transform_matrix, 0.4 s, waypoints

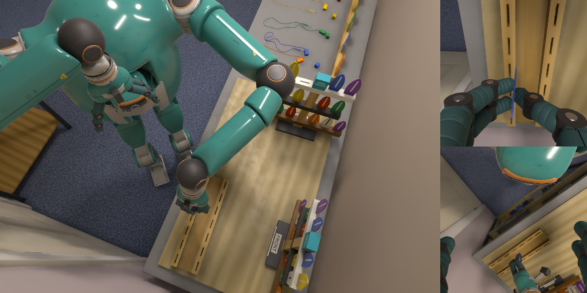R 263 -16 381, 0 0 -100, -19 98 0, 126, tips 0 -75 146, 12 74 147, -12 74 147. L 495 37 122, 12 -13 -98, 72 69 0, 0, tips 0 7 145, 12 -6 147, -12 -7 146. Base. Camera 664 57 985, -34 15 -93, 41 91 -1
right matrix: -0.982 -0.191 -0.002 0.263 -0.191 0.982 0.001 -0.016 0.002 0.001 -1.000 0.381; gripper: 0.126; thumb: 0.000 -0.075 0.146; index: 0.012 0.074 0.147; middle: -0.012 0.074 0.147
left matrix: -0.679 0.724 0.122 0.495 0.712 0.690 -0.134 0.037 -0.181 -0.004 -0.984 0.122; gripper: 0.000; thumb: 0.000 0.007 0.145; index: 0.012 -0.006 0.147; middle: -0.012 -0.007 0.146
base: 0.000 0.000 0.000

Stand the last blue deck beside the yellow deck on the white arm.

right matrix: -0.982 -0.191 -0.002 0.263 -0.191 0.982 0.000 -0.016 0.002 0.000 -1.000 0.380
left matrix: -0.432 0.900 0.063 0.464 0.884 0.436 -0.169 0.130 -0.179 -0.017 -0.984 0.183; thumb: 0.000 -0.005 0.139; index: 0.012 0.004 0.142; middle: -0.012 0.001 0.143
